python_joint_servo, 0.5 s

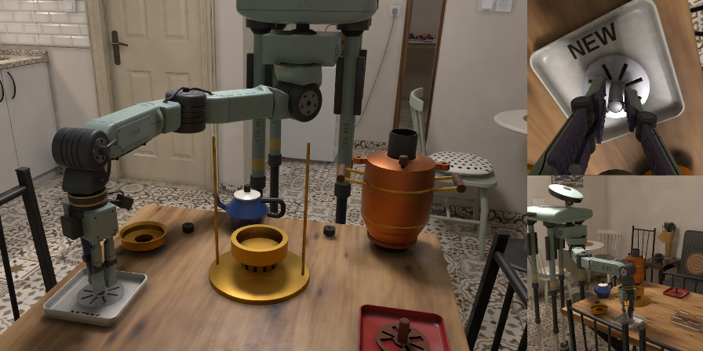R joints 41 93 -90 42 -88 92 -156, 879 -245 44, 0 0 -100, -40 -92 0, 20. Torso joints 598. Base. Camera 1523 215 522, -91 -22 -35, -23 97 1
arm.servo_j([0.723, 1.624, -1.579, 0.727, -1.529, 1.602, -2.726])
arm.gripper.move(0.020)
torso.move(0.598)
base.move(0.000, 0.000, 0.000)

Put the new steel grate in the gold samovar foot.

arm.gripper.move(0.008)
